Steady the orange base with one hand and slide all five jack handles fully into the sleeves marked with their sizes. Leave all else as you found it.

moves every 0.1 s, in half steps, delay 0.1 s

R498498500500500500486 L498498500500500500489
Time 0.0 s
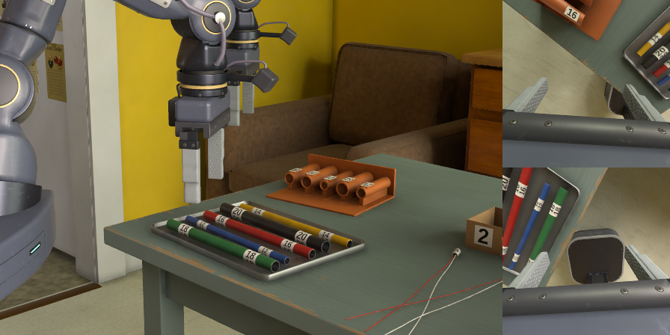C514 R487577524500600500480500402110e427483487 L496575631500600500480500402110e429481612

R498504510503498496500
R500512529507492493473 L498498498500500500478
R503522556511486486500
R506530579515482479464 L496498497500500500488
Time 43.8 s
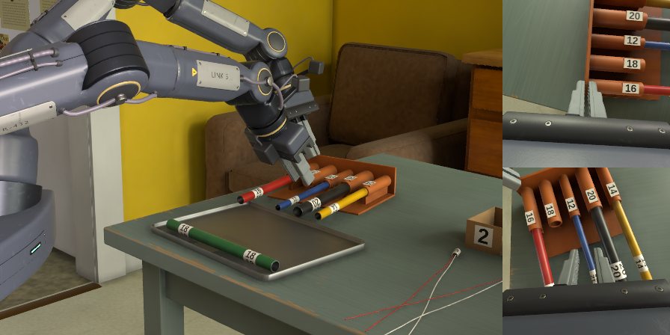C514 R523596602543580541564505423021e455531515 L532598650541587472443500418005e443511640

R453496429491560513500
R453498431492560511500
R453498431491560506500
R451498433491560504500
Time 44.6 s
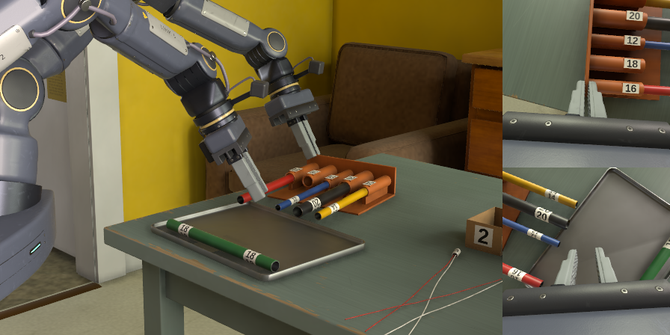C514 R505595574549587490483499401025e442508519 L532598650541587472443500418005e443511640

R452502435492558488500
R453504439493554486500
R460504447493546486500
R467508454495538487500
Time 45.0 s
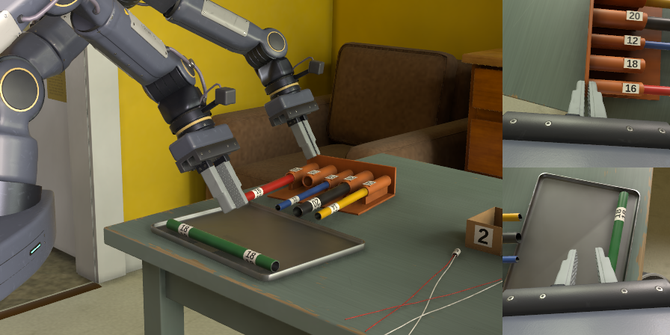C514 R495596560547582466444497417025e436505523 L532598650541587472443500418005e443511640

R474510466494528489500
R482514476495518493500
R486512487497512495500
R493506493
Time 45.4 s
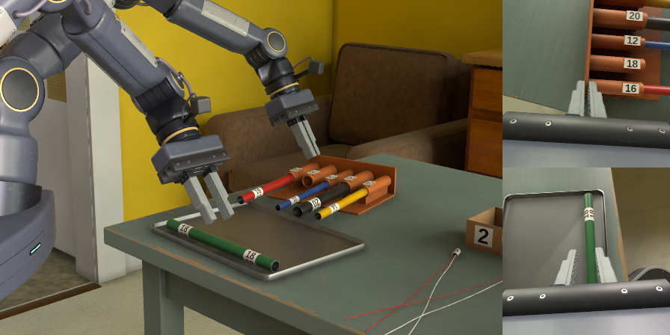C514 R490598553545577454429500430025e433505527 L532598650541587472443500418005e443511640

hold
hold
hold
R498508500502500502500
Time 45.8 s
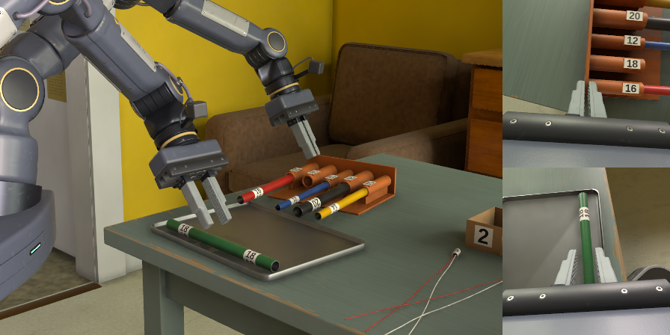C514 R490599552544576452426500433025e433506528 L532598650541587472443500418005e443511640

R496520497504500503500
R497528495
R496530497
R498526500
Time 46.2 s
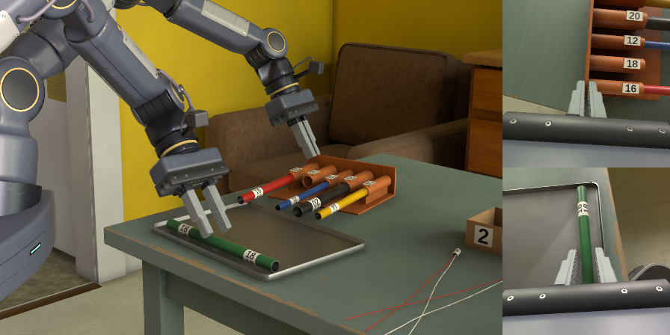C514 R489604552543577453426500433025e434507528 L532598650541587472443500418005e443511640

R498516500e510512502
R498508498
hold
hold
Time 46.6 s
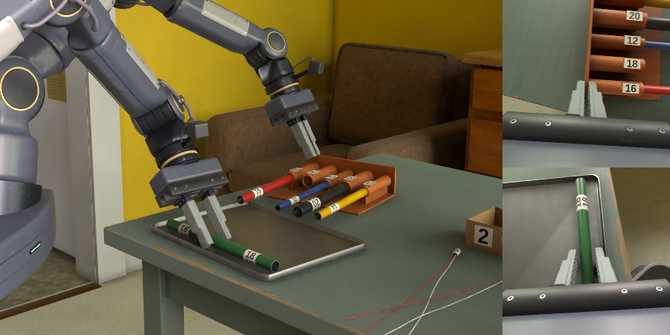C514 R489607552543577453426500433025e435509529 L532598650541587472443500418005e443511640

R498498500500498500475
hold
hold
hold
hold
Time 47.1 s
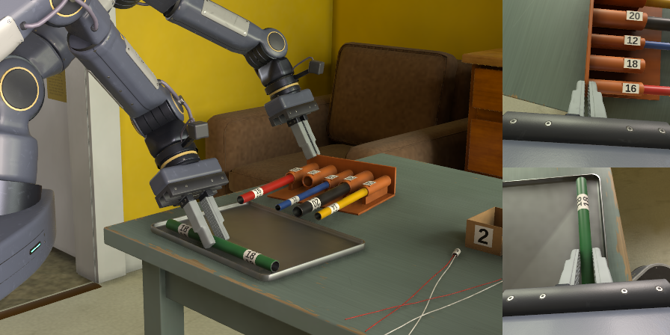C514 R489607552543577453427500432018e435509529 L532598650541587472443500418005e443511640

hold
R498478500
R500458502500496500500
R507444516500480500500
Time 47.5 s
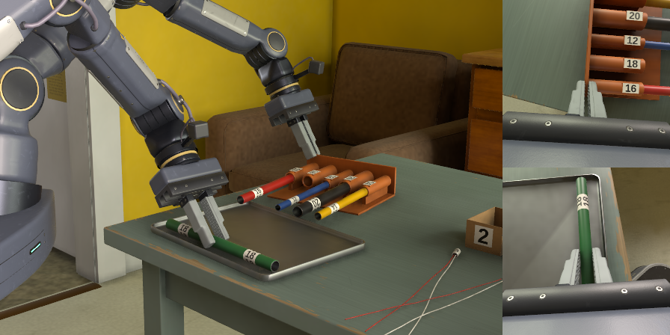C514 R489606552543577453427500432018e435509528 L532598650541587472443500418005e443511640

R516446530500462500500
R522458541500450500500
R523474546500444500500
R523486548500440498500
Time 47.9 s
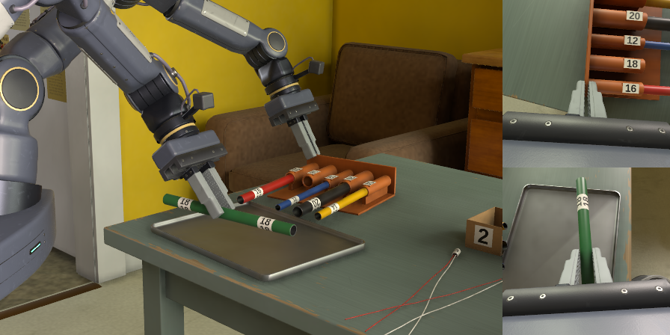C514 R493596558553577465445499417018e432502524 L532598650541587472443500418005e443511640

R522492550500438498500
R521498549500438500500e516496473
R520498551502438500500
R520498551502438500500
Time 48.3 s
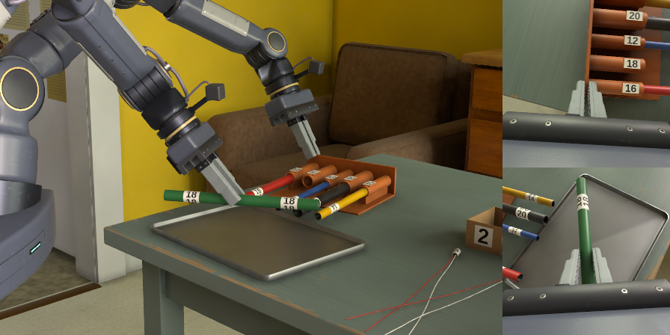C514 R497594567563577487480499402018e433499520 L532598650541587472443500418005e443511640

R518498551500440500500
R519498549500440500500
R517498548502440500500
R514498550502440500500
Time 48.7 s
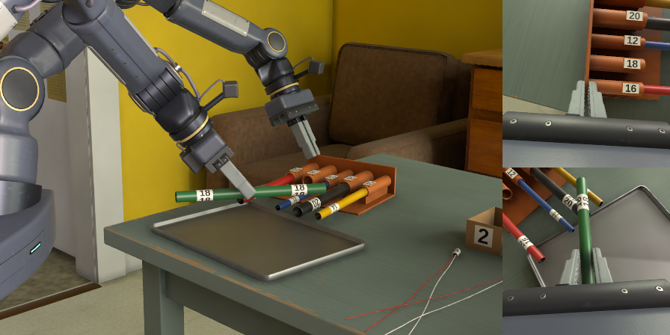C514 R501595578562577515525499403018e438500513 L532598650541587472443500418005e443511640

R513504548500440500500
R513512546500442498500
R512520539502448498500
R510532533502458500500
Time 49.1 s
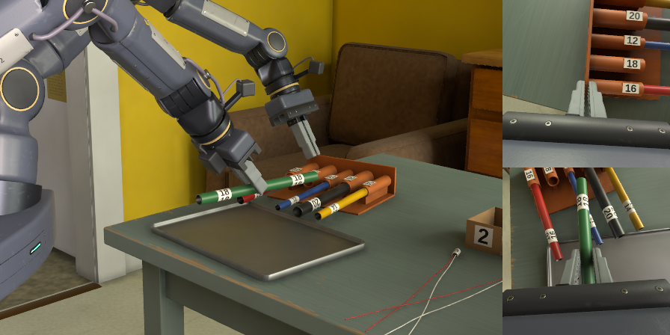C514 R505596589547578542567499426018e449509504 L532598650541587472443500418005e443511640

R507538524502472500500
R509530524500484500500
R512512523
R507500514
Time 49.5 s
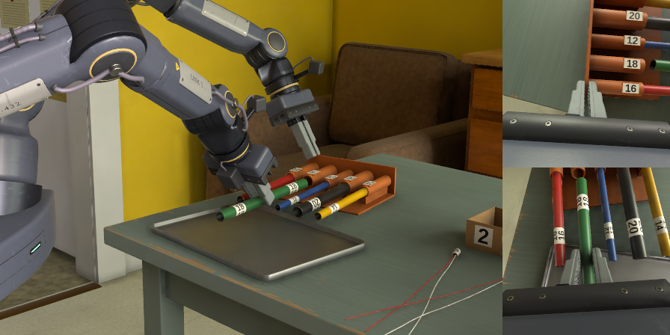C514 R507603596536577552582500443018e457523500 L532598650541587472443500418005e443511640

hold
hold
hold
R498496502502498498500
R497496504
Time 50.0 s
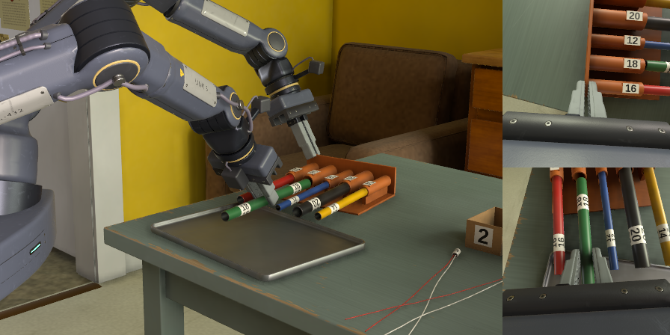C514 R509603597536577552582500443018e458525502 L532598650541587472443500418005e443511640

R499498504502498498500
hold
R502496502
R503496505
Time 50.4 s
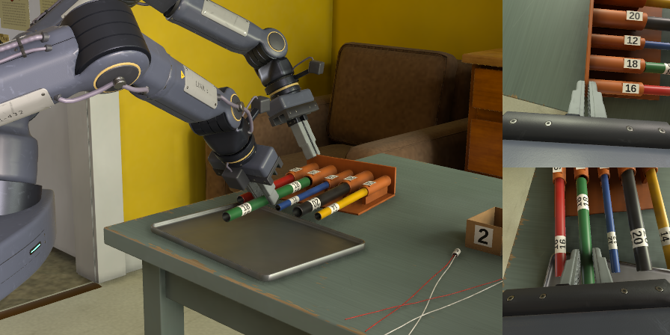C514 R509604598536576554583500444018e458526502 L532598650541587472443500418005e443511640

R503496507
R501498504
hold
R500498500
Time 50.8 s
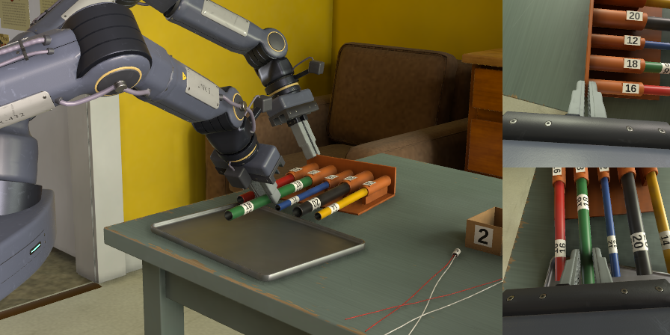C514 R510603600536577553583500444018e458527503 L532598650541587472443500418005e443511640

hold
hold
R504496509
R514496523
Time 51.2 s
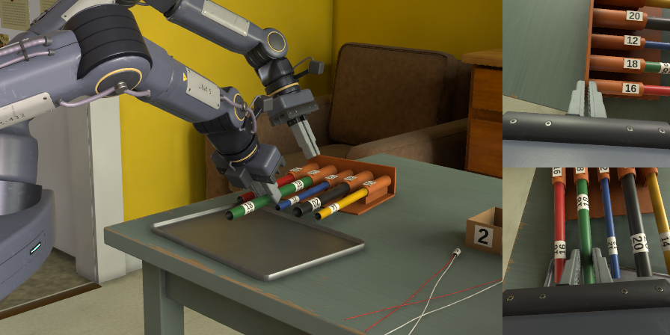C514 R510603600536576554583500444018e458528503 L532598650541587472443500418005e443511640

R521498535
R525498538
R525496538
R524496540
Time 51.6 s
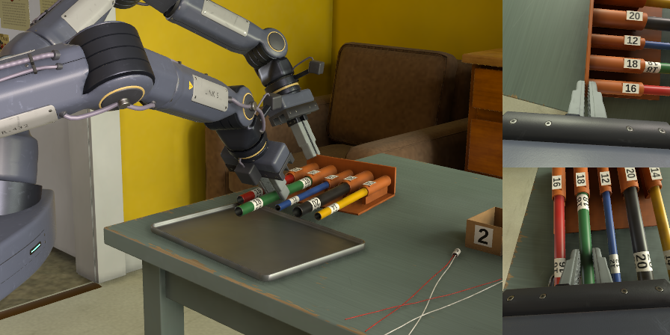C514 R514603606536576554583500444018e458534509 L532598650541587472443500418005e443511640

R525496538
R521496535
R517496526
R512498519
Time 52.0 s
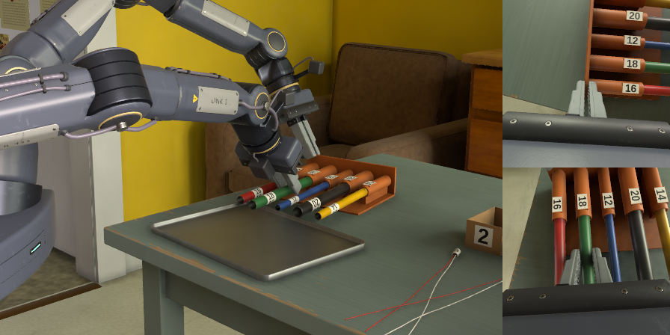C514 R520603615536577553583500444018e456543519 L532598650541587472443500418005e443511640

R508498512
R505498507
hold
hold
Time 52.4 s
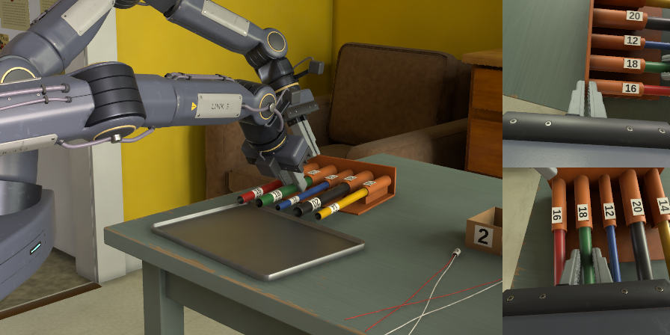C514 R522603618536577554583500444018e453547525 L532598650541587472443500418005e443511640

hold
hold
R500498502502500498510 L497500493498502500521
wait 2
L497500493500502500500
R496498499500500500500
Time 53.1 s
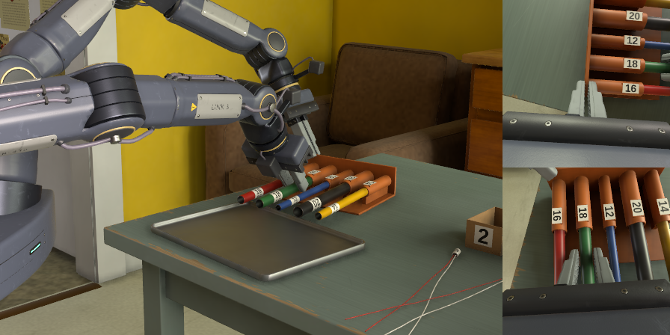C514 R522603618536576554583500444021e453548525 L532598651541587472443500418005e443511640

L496496497
R496494497 L496494499
R496480499 L498480500
R496460497 L498462498
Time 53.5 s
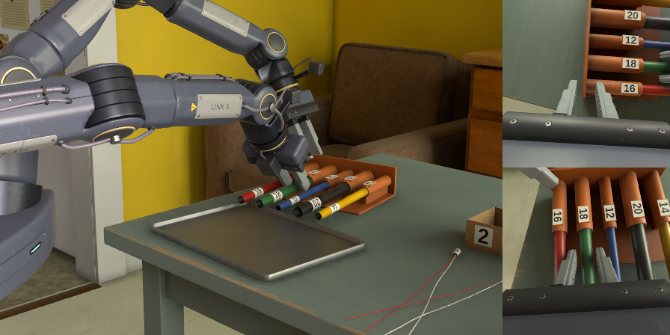C514 R522603618536576554583500444028e453548525 L531598650541587472443500418026e443511640

R495430495 L498436500
R494412491 L496418501
R489400483e502446478 L495406505
R481404474500500500513e508440461 L492406509500500500514
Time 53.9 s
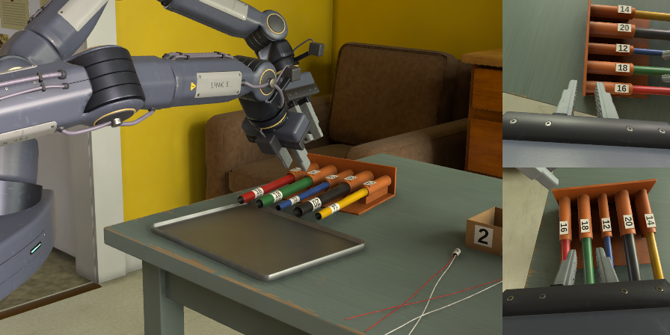C514 R522591618536576554583500444028e453540524 L531587650541587472443500418026e441506637

R474434460 L489426516
R467464454 L485444521
R470488457 L485470525
R478496469 L487488524
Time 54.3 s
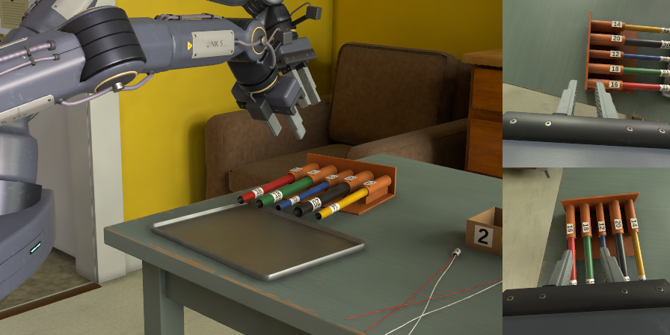C514 R517577611536576554583500444041e455527512 L530571653540587472443500418026e438501635

R487500485 L491500514
hold
R496498497
hold
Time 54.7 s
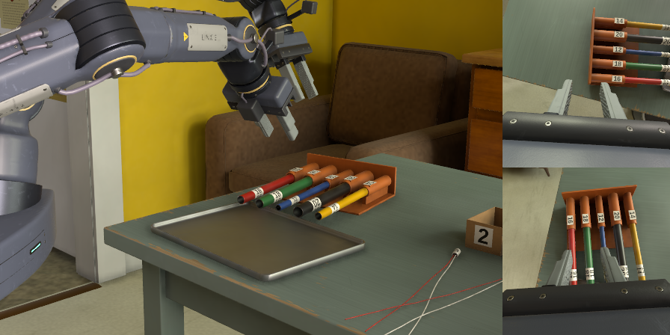C514 R515577607536576554583500444041e456523507 L528570657541587472443500418040e437501636

hold
hold
hold
hold
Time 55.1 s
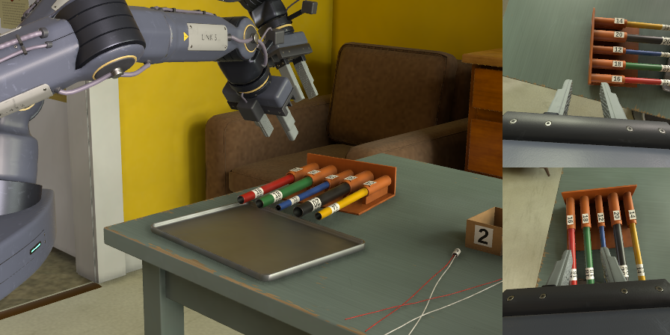C514 R515577607536576554583500444041e456523506 L528570657541587472443500418040e437501636

hold
hold
hold
hold
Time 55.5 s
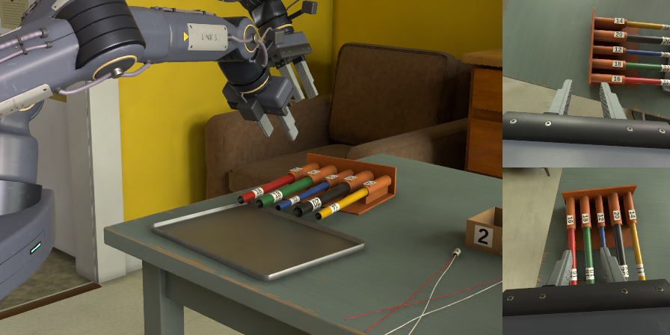C514 R515577607536576554583500444041e456523506 L528570657541587472443500418040e437501636

done
